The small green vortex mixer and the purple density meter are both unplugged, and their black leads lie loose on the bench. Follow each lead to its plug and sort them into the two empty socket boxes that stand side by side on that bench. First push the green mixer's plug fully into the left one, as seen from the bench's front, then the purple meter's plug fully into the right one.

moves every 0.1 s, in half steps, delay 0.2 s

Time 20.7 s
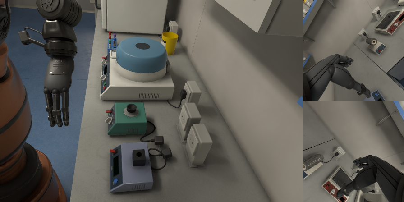C540 R391574268500600499515499401081t513490603i518589604m503590605r489590602e326496328 L454586338500600500486500599081t513510603i518411604m503411605r489410602e423490412

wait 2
Li501500500r500509501
Lm501500500r500536496
Li502500500m502500500r502554473
Lr502545457
Lr502521462
Lr501504480
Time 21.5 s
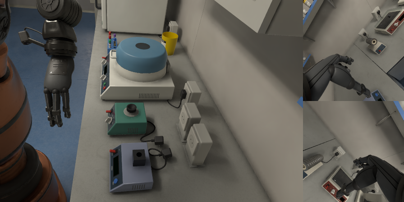C540 R391574268500600499516499401081t513490603i518589604m503590605r489590602e326496328 L454586338500600500486500599081t513510603i519411604m504411605r489446597e423490412

hold
Lt500499500i500501500m500501500r500499495
L505504504500494500500t500488501i500515501m500512500
L514508510502484501500t500488501
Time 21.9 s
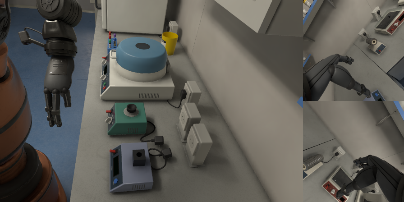C540 R391574268500600499516499401081t513490603i518589604m503590605r489590602e326496328 L454586338500600500486500599081t513511603i520411604m505411605r492467559e423490412

L525516520504470501500t500486501i500513500m500512500
L536526527506456500500t500493500i500504500m500510500
L544532534506444500500t500494500i500504500m500505500
L550534535506438500500t500496500m500505500
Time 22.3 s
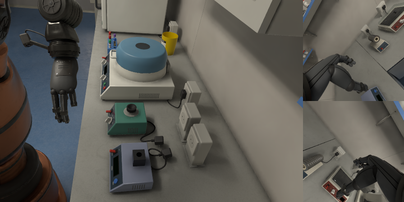C540 R392574268500600499516499401081t513490603i518589604m503590605r489590602e326496328 L457588340500600501474499597062t513498605i520426605m505422605r491466555e423489410

L553536539508436500500t500485499i500508500m500505499r500500499
L555538539509436498500t500497500i500502500m500502500r500501500
L553538539509438498500t501481497i499509499m500510498r500500499
L553536539508438500500t500506500i500497500m500499500r500500501
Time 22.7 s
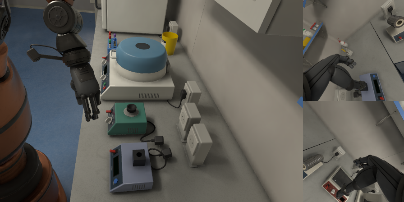C540 R391574268500600499516499401081t513490603i518589604m503590605r489590602e326496328 L468596348497600506435494576048t513490605i520431605m505430605r491466555e424487400

L555536539506436500500
L553538539507436498500
L553538539509436498500
L553536539508436500500
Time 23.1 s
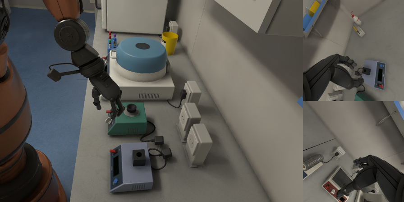C540 R391574268500600499516499401081t513490603i518589604m503590605r489590602e326496328 L479604357493599510408490537042t513486604i520432605m505432605r491466555e428488381

L555536539508436500500
L553536539508436500500
L553536539507436498500
L554536537507438498500e507634369
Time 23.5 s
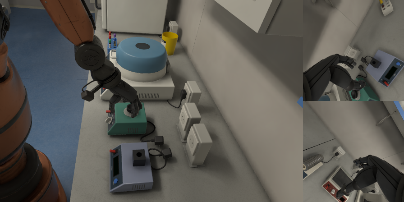C540 R392574268500600499516499401081t513490603i518589604m503590605r489590602e326496328 L491612366488599511401489489049t513491604i520430605m505430605r491466556e433498356

L553536539508438500500e512656389
R499498502 L553536539508436500500
L553538539508436500500
L553538540508438500500
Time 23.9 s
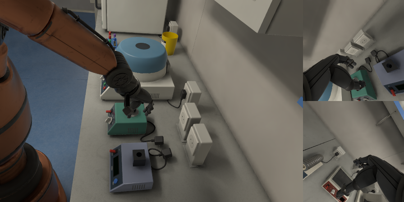C540 R391574268500600499516499401081t513490603i518589604m503590605r489590602e326496328 L502620374483598509417491444049t513491604i520430605m505430605r491466556e436525328

L550538542506436500500
L551538540506436500500
L549538539508438500500
L546534536506444500500
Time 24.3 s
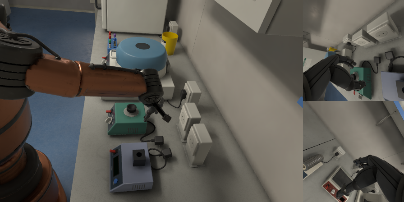C540 R391574268500600499516499401081t513490603i518589604m503590605r489590602e325496328 L514628383479598506452495412049t513491604i520430605m505430605r491466556e446554326

L535526529504454499500
L524516519502470499500
L514508510502484501500
L505502504500492500500
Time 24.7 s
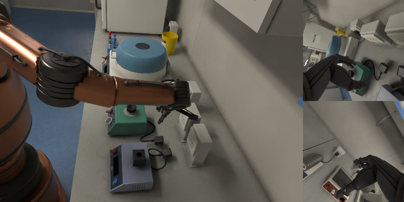C540 R392574268500600499516499401081t513490603i518589604m503590605r489590602e325496328 L523636391477597502492500400049t513491604i520430605m505430605r491466556e460569343

hold
L500500500
hold
R500504500 L500504500
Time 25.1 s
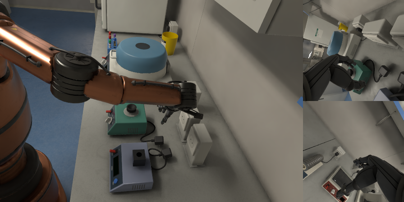C540 R391574268500600499516499401081t513490603i518589604m503590605r489590602e325496328 L525637392477597500501501400049t513491604i520430605m505430605r491466556e463571348

R500518500e500516500 L500516500e499522498
R500534500e500534500 L500534500e499540498
R499548502e500544500 L500548500e498548499
R500550500e502544499 L500550500e500546500
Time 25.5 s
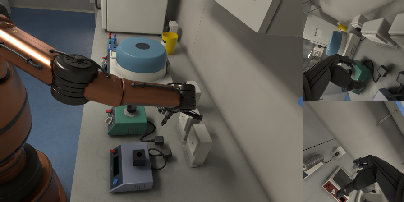C540 R392577268500600499516499401081t513490603i518589604m503590605r489590602e326497328 L525640392477597500500500400049t513491604i520430605m505430605r491466556e462573349

R498546499e502542499 L499546502e500544500
R498542499e500540500 L500542500e500542500
R498538501e500540500 L500538500e501540498
R499536502e498540501 L500534500e499538498
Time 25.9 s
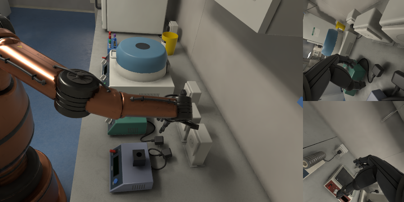C540 R392587268500600500516499401081t513490603i518589604m503590605r489590602e326507328 L525650392477597500500500400049t513491604i520430605m505430605r491466556e462583349

R500526500e495536503 L500524500e499532496
hold
hold
hold
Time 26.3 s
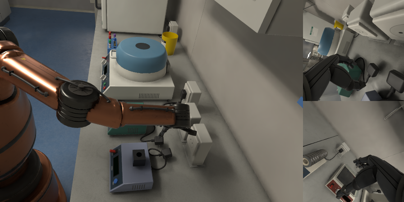C540 R391594268500600500515500401081t513490603i518589604m503590605r489590602e326515328 L525657392477597500500500400049t513491604i520430605m505430605r491466556e462591348

hold
hold
L503512505
L504526509
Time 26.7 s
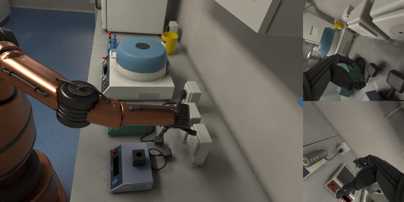C540 R391594268500600499516499401081t513490603i518589604m503590605r489590602e326515328 L525657392477597500500500400049t513491604i520430605m505430605r491466556e462592348

L505542510499502498500
L506554508
L503556505
L499550502
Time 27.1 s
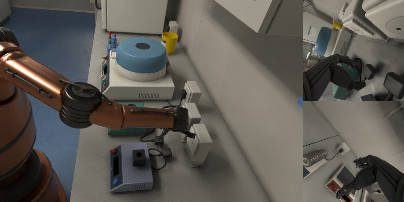C540 R392594268500600499516499401081t513490603i518589604m503590605r489590602e326516328 L526663394478597500500500400049t513491604i520430605m505430605r491466556e463595351

L500540500
L500528500
L498516499
hold
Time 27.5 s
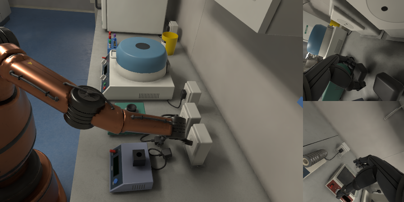C540 R392594268500600499516499401081t513490603i518589604m503590605r489590602e326516328 L526673394478598500499500400049t513491604i520430605m505430605r491466556e464601356

hold
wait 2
L502496501t500494500i500505500m500505500
L504494501
L504494501i500505500
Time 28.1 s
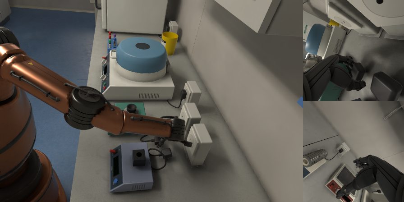C540 R391594268500600499516499401081t513490603i518589604m503590605r489590602e326516328 L526675394478598500499500400049t513491604i520430605m505430605r491466556e464602357

Lt500496500i500505500m500504500
Lt500496500i500505500m500504500
Li500505500m500504500
Lt500499500i500501500m500504500
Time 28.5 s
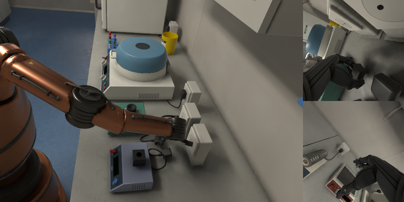C540 R392594268500600499516499401081t513490603i518589604m503590605r489590602e326516328 L527674394478598500499500400038t513486604i520436605m505435605r491466556e464602357

Lt500495499i500503499m500502499
Lt501482496i499509498m500507498r500500498
Lt503470491i499515496m500512496
Lt503467488i498517495m499515495r500500497
